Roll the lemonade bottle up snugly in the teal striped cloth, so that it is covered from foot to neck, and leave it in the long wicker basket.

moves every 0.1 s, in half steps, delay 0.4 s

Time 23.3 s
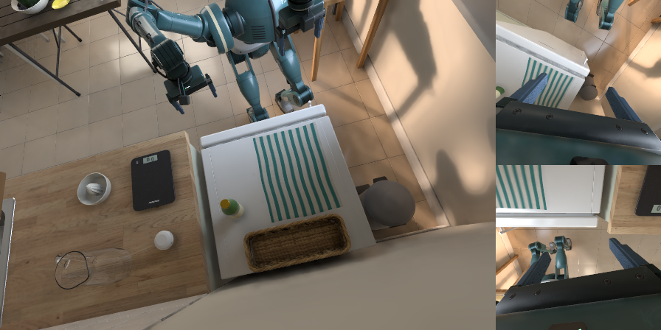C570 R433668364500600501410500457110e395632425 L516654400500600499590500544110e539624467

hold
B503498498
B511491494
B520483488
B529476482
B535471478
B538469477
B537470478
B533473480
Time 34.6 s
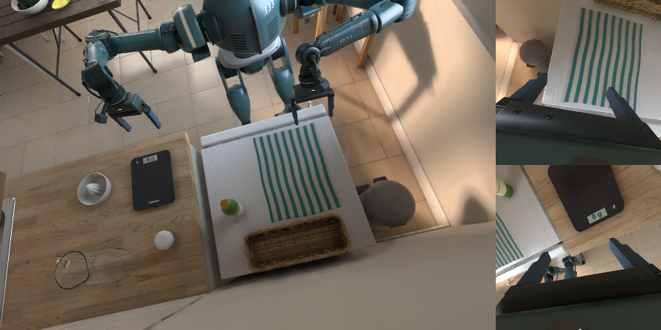C570 R385677348509596474400509501110e344655420 L528699358510582444402499481110e589649422

R543494492485490503500e505510472
R541494493485492503500e506506474
R538492495488492504500e506502474
R532490497490494502500e505500479
R528490498490494502500e506498481
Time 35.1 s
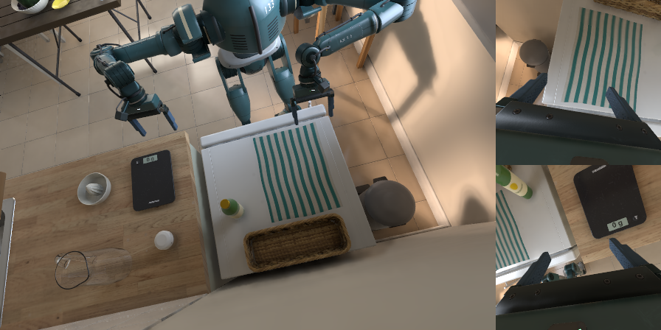C570 R398677345510593464401507491110e345660413 L528699358510582443402500481110e589649422

R523492498492494503500e504500485
R519494499494496502500
R513496501494498502500
R507496500
hold
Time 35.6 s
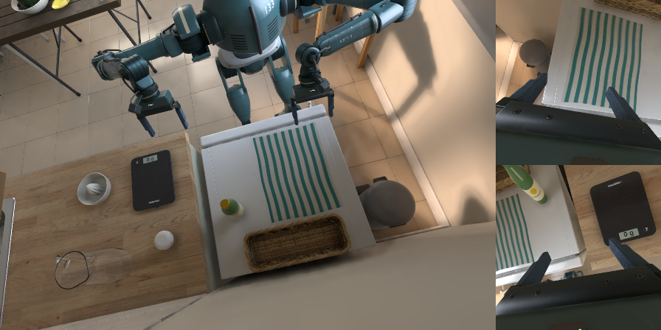C570 R408675344509588454401502483110e347660405 L528699358510582444402500481110e589649422

R502500499
hold
hold
R505502497497500500500 L500504500502500499460
R535512473489502498500 L499516506514500502460
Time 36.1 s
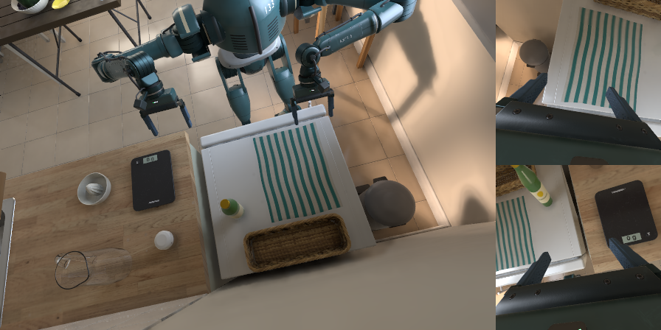C570 R411674344509587451402500482110e347660404 L528699358510582444402500481110e589649422

R566522448479506498500 L496532512526500506460
R583528437474508498500 L498538514531500505460
R584526436473510497500 L498538514531500505460
R584526436473510497500 L496536515531500505460
R584526436473508497500 L496536515532500507460
R583526437473508497500e569514427 L496536515533500506468
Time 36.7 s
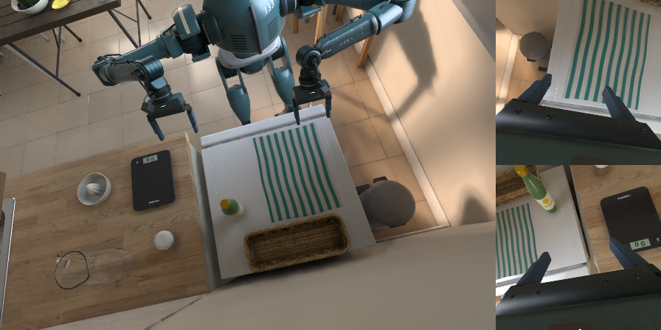C570 R418677338509582444401499484110e350660398 L527702359509587452402500481091e588650421

R581526438473510497500e572514432 L497534517531500505500
R576530434475508496500 L497536517531500505500
R567538431479506498500 L498534514529500507500
R543554426484504499500 L499520508520500503500
R521560429492502499500
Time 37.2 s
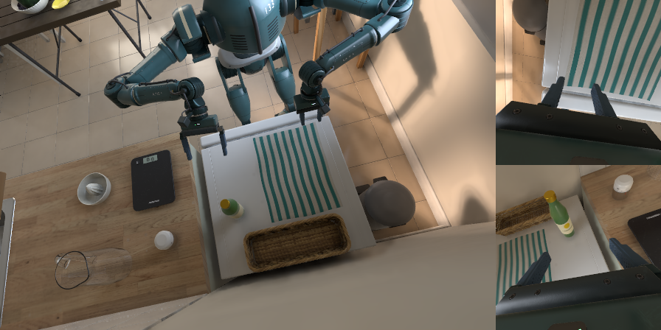C570 R443685319504564424400499493110e370663372 L526713364503599483402500481042e585655416

R506540457
R500514486
hold
hold
R497522468500500500485e508504497 L490534502
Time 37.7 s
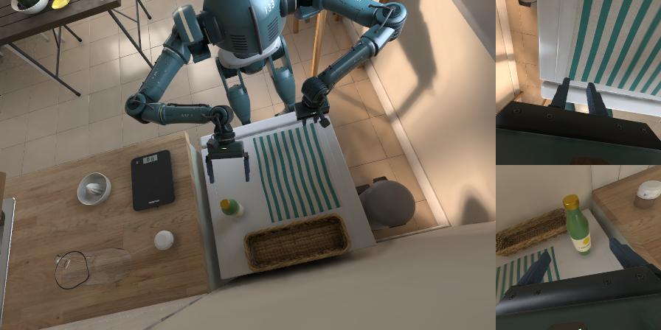C570 R456697302502553415400500498110e381670365 L526719366500600501402500481032e583658414

R495542437e517510493 L483566504
R495552427e519514492 L487560502500500500500
R496550432 L496534501500500500489
R497538443 L496514501
R497526458498500501460 L493508500500500500490
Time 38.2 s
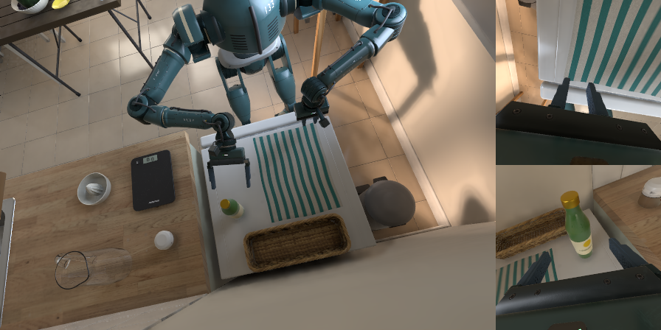C570 R456701295502553415400500498100e383672364 L525724367500600500402500481032e582662412

R501516477500500500460 L492508499500500500490
R500506493500500500460 L492508499500500500492
R500498500500500500460 L490508500502500499494
R500500500500500500460 L490508500
R500500497500500500460
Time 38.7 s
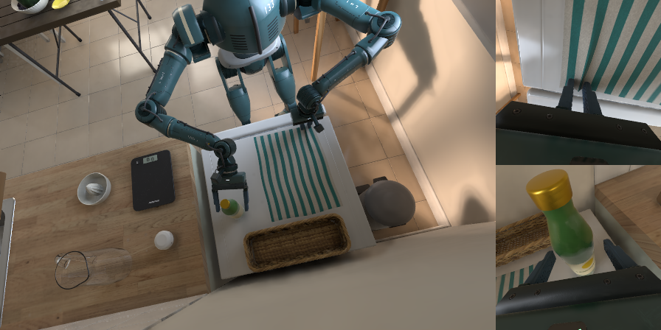C570 R455711281502553415400500498086e387675362 L523730366500600500402500481017e581664412

R499500498500500500490
R499500498500500500490
R499500498500500500490
hold
hold
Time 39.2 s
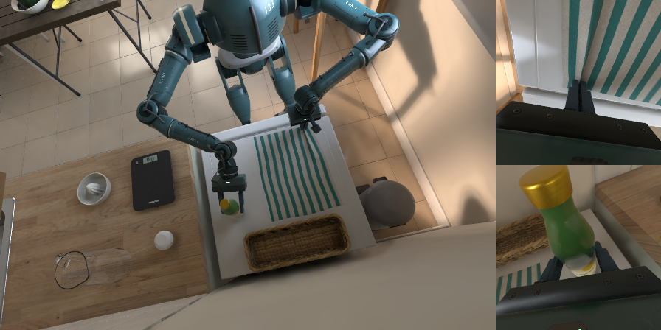C570 R455712280502553415400500498055e388675362 L521730366501600500402501481003e579664410

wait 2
R500466500 L498502501
R500432500 L498498501
R502412499e499464496 L500498503e502494499
R501418502e498460497 Le502490499
R501448502e499476498
R501480502
hold
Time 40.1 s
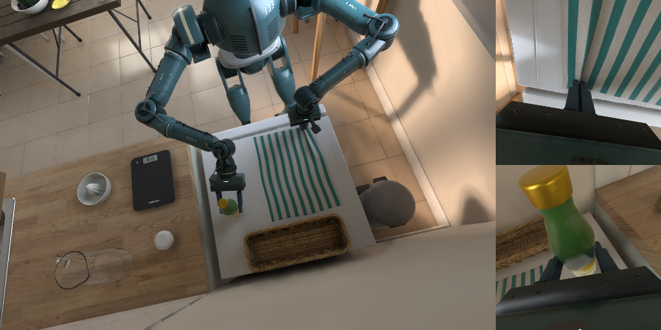C570 R455703280502554416400500498055e387671362 L520729366501600500402501481003e579663410

hold
hold
R500498500
hold
L501500502
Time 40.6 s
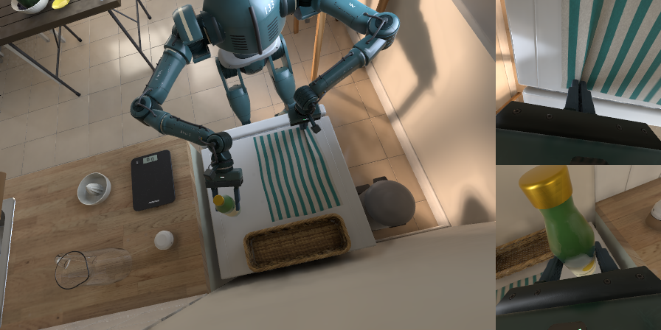C570 R455695280502553415400500498055e387668361 L520729366501600501402501481003e579663410

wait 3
R515502511509508491500
R531504523520518483500
R538506527523520481500
R537504525522520479500
R534506525525520480500
R537506525525520480500
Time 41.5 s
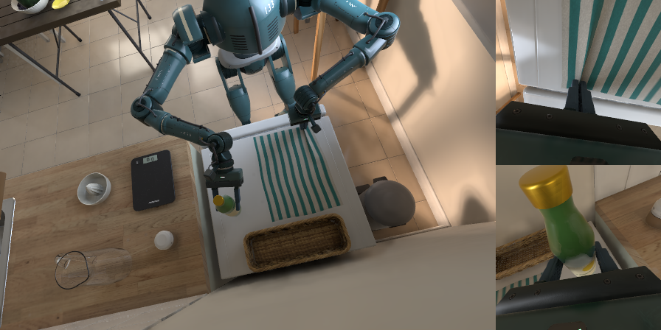C570 R457695281501557418400504502055e391668360 L520729366501600500402501481003e579662410

R540504526522520479500
R538506527523520481500
R536506526523518481500e536494492
R537506525523518481500
R537506525523520481500
